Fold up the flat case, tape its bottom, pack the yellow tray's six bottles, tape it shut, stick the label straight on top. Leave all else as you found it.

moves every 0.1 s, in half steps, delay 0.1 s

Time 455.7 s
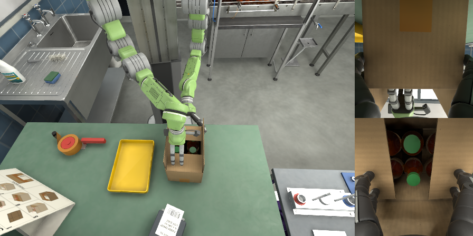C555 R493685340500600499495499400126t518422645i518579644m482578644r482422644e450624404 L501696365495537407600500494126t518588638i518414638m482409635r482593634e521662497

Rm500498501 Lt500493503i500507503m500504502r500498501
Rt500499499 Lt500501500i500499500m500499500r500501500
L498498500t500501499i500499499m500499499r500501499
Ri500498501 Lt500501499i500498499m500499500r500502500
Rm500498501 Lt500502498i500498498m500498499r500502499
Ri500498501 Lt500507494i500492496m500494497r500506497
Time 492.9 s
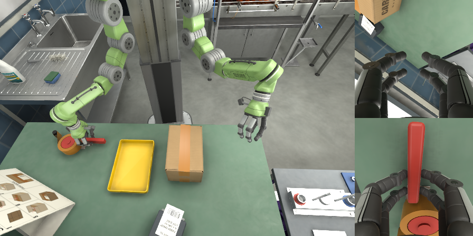C555 R367716366500600500502500400020t519483646i518520647m482517647r482481646e404656434 L565662339482578440580547538026t518521647i518479646m482479646r482520646e536643435

Rt500498500i500502500m500503500r500498500
R500498502t500490500i500509500m500511500r500491500
R500498502i500509500r500490500
Rt500492501i500506500m500508500r500493501
hold
hold
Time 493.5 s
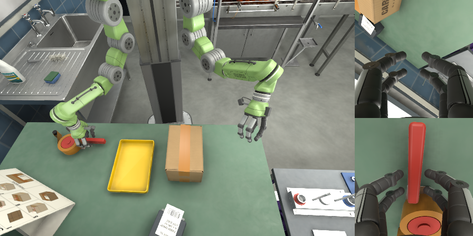C555 R367716366500600500502500400040t519472647i518528647m482528647r482472647e404656433 L565662339482578440580547538026t518521647i518479646m482479646r482520646e536643435

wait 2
R500498502
R500496502
hold
R500490502
R500478502t500501500i500499500m500499500r500502500
R500458502t500506500i500495500m500495500r500506500
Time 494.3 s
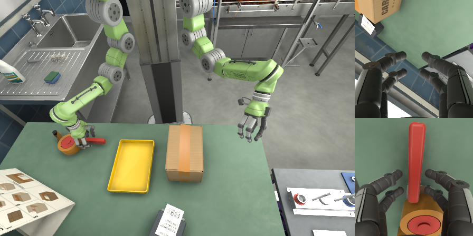C555 R367715366500600500502500400040t519472647i518528647m482528647r482472647e404656433 L565662339482578440580547538026t518521647i518479646m482479646r482520646e536643435

R500440502
R502426500i500495500m500495500r500506500
R500414498500502502500t500504499i500495499m500495499r500506498
R501428488499514510500t500509497i500487496m500487496r500514495
R503458472496530520500t499500500i500499500m500499500r500501500
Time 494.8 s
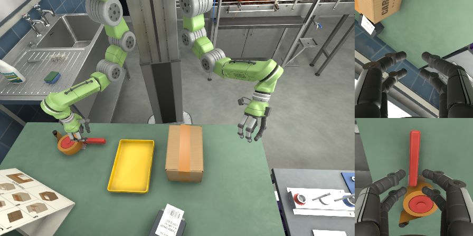C555 R367696365498600499500499400026t519480646i518521646m482521646r482480646e404649432 L565662339482578440580547538026t518521647i518479646m482479646r482520646e536643435

R503484456490544531500r500497501
R505498442483552538500m500505502
R510500433475554543500
R513492425464550546500
R519480422454542545500
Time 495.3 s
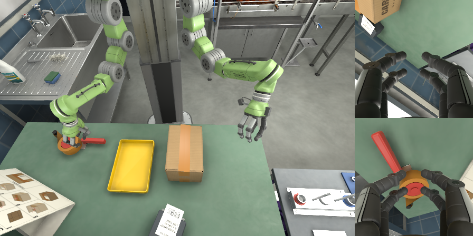C555 R368692348460591491458473413026t518479647i518521646m482521647r482479646e410651427 L565663339482578440580547538026t518521647i518479646m482479646r482520646e536643435

R528466419445534544500
R540454416439524541500
R550444415435514537500
R562438421434506531500
R573434428436498527500
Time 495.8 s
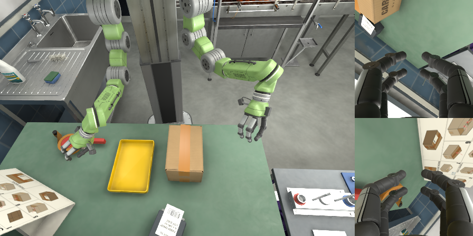C555 R377681327431562464459425448026t518479647i518521646m482521647r482479646e418655425 L565662339482578440580547538026t518521647i518479646m482479646r482520646e536643435

R567442441447494522500
R553454458460492515500
R533472476475494509500
R513488491
hold
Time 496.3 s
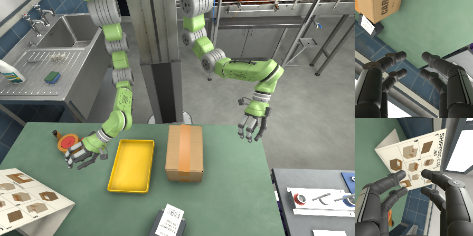C555 R391668314425535444473406479026t518479647i518521646m482521647r482479646e422657425 L565663339482578440580547538026t518521647i518479646m482479646r482520646e536643435

R496500502498498500500
hold
hold
hold
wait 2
L497496506
